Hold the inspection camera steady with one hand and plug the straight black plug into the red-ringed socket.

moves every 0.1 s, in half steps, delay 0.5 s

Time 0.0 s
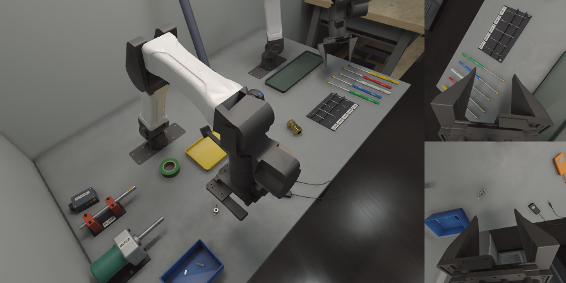C551 R502631320499600502571499570075 L606632442509579439414537535075

hold
R518514505500494498500
R545534513498482494500
R581554524495470488500
R614568536489458481500
R637578546486450475500
R647580548484448471500
R647578550484450467500
R643578552484452465500
R636578556486454467500
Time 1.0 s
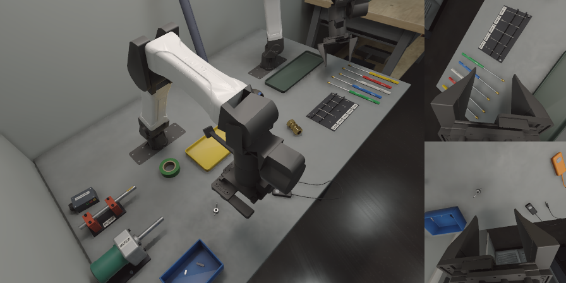C551 R507632322502600500567499575075 L606632442509579439414537535075

R628578559486456467500
R607572552490462473500
R578566535491472479500
R549552517
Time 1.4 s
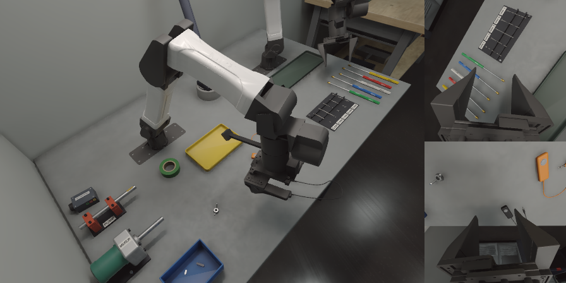C551 R525641331513599495547498588075 L606632442509579439414537535075

hold
hold
hold
hold
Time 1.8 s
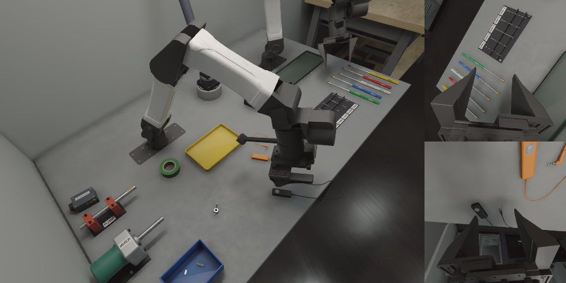C551 R540649340526596493529499596075 L606632442509579439414537535075

R500524502
hold
hold
R494526500502496502460
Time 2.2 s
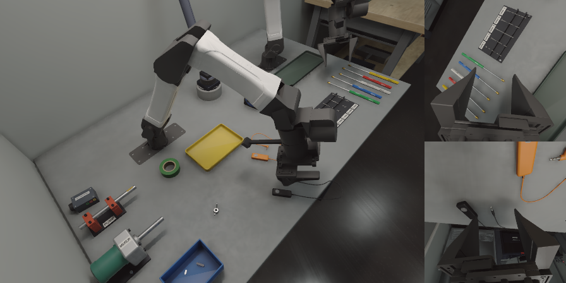C551 R545652341532594492525500597075 L606632442509579439414537535075

R494528494502496500460
R507526486500496498460
R521522479500496494477
R532522476
R536526478
R539522481
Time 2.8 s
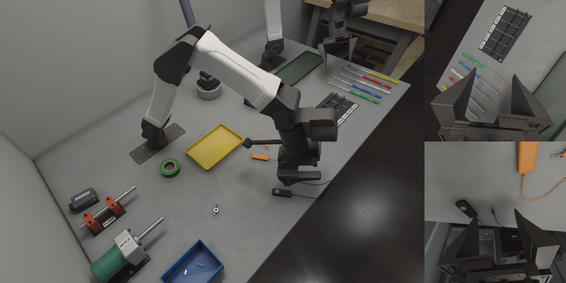C551 R545652340533594491525500597068 L606632442509579439414537535075

R539518483
R535512484
R529512486
R523510490
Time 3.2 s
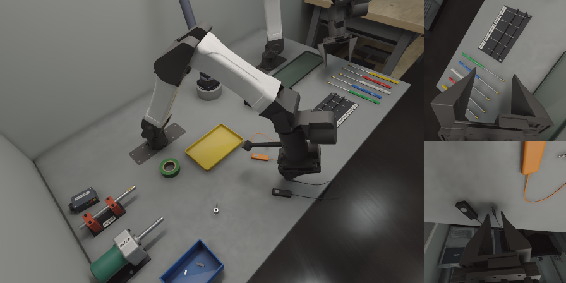C551 R545654339533594491525500597024 L606632442509579439414537535075

hold
hold
hold
hold
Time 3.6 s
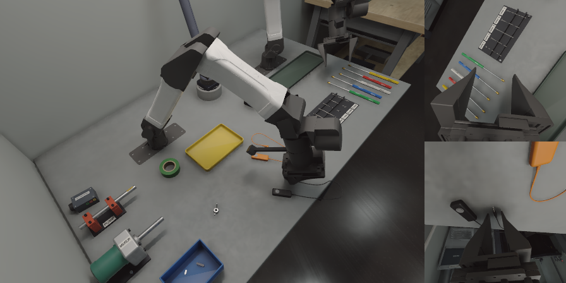C551 R549657338533594492525500597024 L606632442509579439414537535075

R517508493500498496476
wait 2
R515508493
R514484497
R512442503498498494500
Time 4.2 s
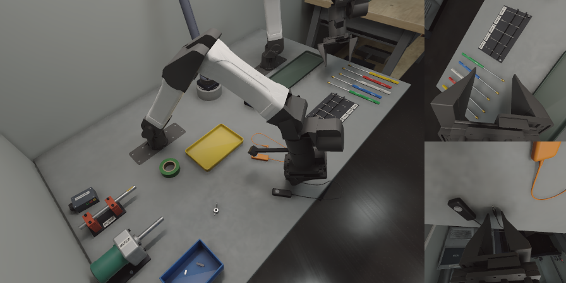C551 R549657337533594492525500597024 L606632442509579439414537535075

R519426517498496496500
R527440538500496502500
R544458563500492504500
R562476591500488506500
R571502609501486508500
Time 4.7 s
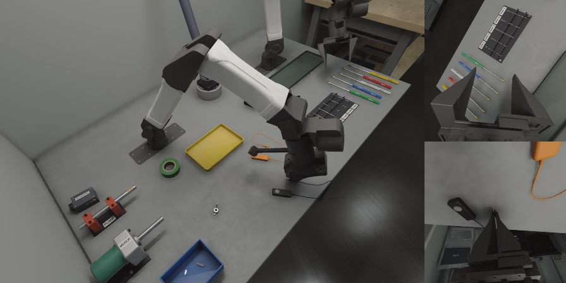C551 R550657337534594492525500597004 L606632442509579439414537535075

R574528613503484510500
R565546605503486514500
R554552590501490512500
R539558567499494510500
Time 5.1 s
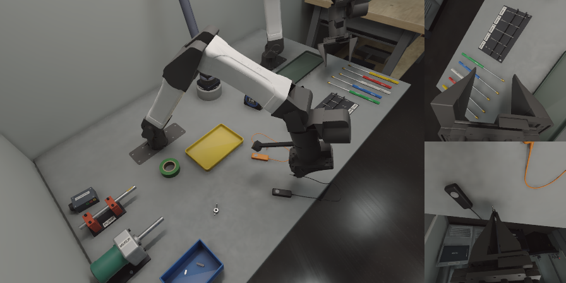C551 R553650339535593491523500597004 L606632442509579439414537535075

R523568546499498510500
R510570527
R507562511
R510548501498504502500
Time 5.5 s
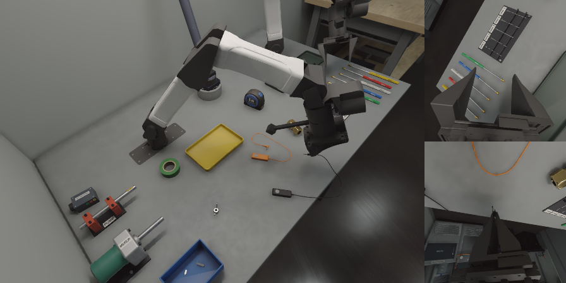C551 R566648355537593495512500599004 L606632442509579439414537535075

hold
hold
R510538497498504500521
hold
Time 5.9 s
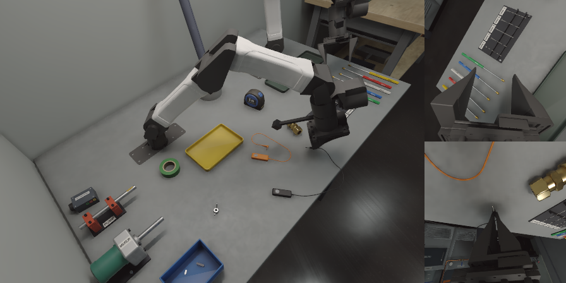C551 R571656365533594498507500600004 L606632442509579439414537535075

hold
hold
R507528484 L500500496502502500500
R501478486494504496500 L500496472510514501500
R493422485494504494500 L500492444518528501500
